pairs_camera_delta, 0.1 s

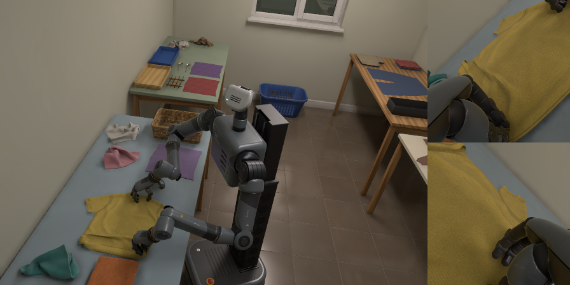R -364 290 1774, -9 81 58, -99 -1 -13, 37, tips 17 20 123, 26 73 125, 6 73 124, -15 74 121. L -306 464 1523, -9 81 57, 94 25 -22, 0, tips 16 -38 124, 24 -51 125, 6 -51 126, -13 -48 120. Base. Camera 2098, 9 -82 -57

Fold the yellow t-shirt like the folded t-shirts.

R: position x=+0 y=+0 z=+0 rotation rx=+0.0 ry=-0.1 rz=-0.1 thumb thumb_x=+0 thumb_y=+0 thumb_z=+0 index index_x=+0 index_y=+0 index_z=+0 ring ring_x=+0 ring_y=+0 ring_z=+0 | L: position x=+0 y=-1 z=-1 rotation rx=+0.5 ry=+0.2 rz=-0.1 thumb thumb_x=+6 thumb_y=-33 thumb_z=-16 index index_x=-2 index_y=+20 index_z=-9 middle middle_x=+0 middle_y=+11 middle_z=-6 ring ring_x=+0 ring_y=+0 ring_z=+0 | base forward=+0 left=+0 turn_left=+0.0
